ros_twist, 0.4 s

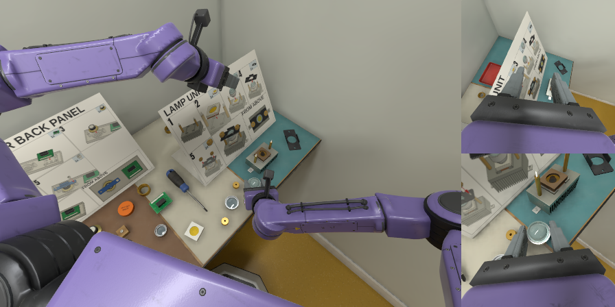R 439 42 30, 71 31 -63, 40 -92 0, 45. L 550 183 338, 71 -21 -67, -29 -96 0, 56. Base. Head 18 56. Camera 118 22 674, 53 17 -83, 31 -95 0

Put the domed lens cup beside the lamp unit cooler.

right_twist: {linear: {x: 0.000, y: 0.000, z: 0.000}, angular: {x: 0.00, y: 0.00, z: 0.01}}
right_gripper: {position: 0.058}
left_twist: {linear: {x: 0.000, y: 0.000, z: 0.000}, angular: {x: 0.00, y: 0.00, z: 0.00}}
left_gripper: {position: 0.056}
cmd_vel: {linear: {x: 0.000, y: 0.000}, angular: {z: 0.000}}
head: {pan: 0.00, tilt: 0.00}
